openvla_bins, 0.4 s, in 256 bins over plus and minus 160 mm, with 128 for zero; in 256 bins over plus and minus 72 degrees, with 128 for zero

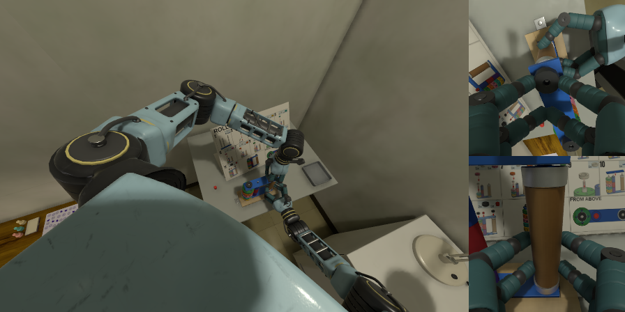R 178 141 754, -34 -71 61, 94 -29 19, 25, tips 19 -22 130, 19 20 130, -19 19 130, -19 -19 130. L 156 79 663, -9 53 85, 3 85 -53, 20, tips 19 18 130, 19 -18 130, -19 -5 125, -19 5 125. Base. Head 39 58. Camera 786, 0 -53 -85

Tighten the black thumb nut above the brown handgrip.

128 128 128 128 128 128 22 128 128 128 128 128 128 128 128 128 128 128 128 133 119 133 128 173 200 12 128 135 134 128 118 138 128 117 139 128 139 139 128 128 128 128 128
